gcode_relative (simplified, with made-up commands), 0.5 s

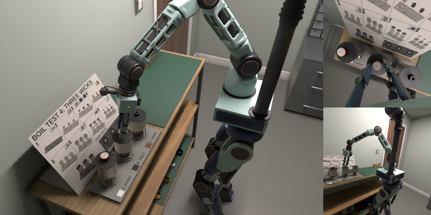R 404 414 185, 15 12 -98, 58 -82 -1, 43. Base. Camera -32 1083 1004, 28 -69 -67, -93 -38 0

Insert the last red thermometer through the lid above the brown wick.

G91 G1 X10.6 Y-41.9 Z39.2 A0.0 B-0.1 C-0.5 S46.3
